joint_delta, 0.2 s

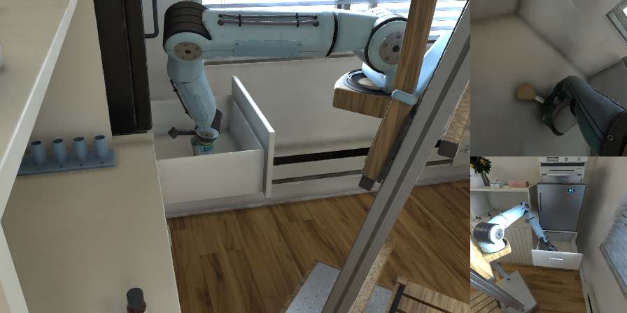R joints -39 84 -34 110 8 -19 73, 756 -77 548, 1 0 -100, 71 -70 1, 1, tips 17 34 106, 19 56 107, 6 45 64, -10 42 57, -22 41 52. Torso joints 591. Camera -1 942 1311, 45 -74 -50, -85 -53 2

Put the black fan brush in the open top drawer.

R499507501495504500501499t501503498i501496498m500500500r500499500l501499500
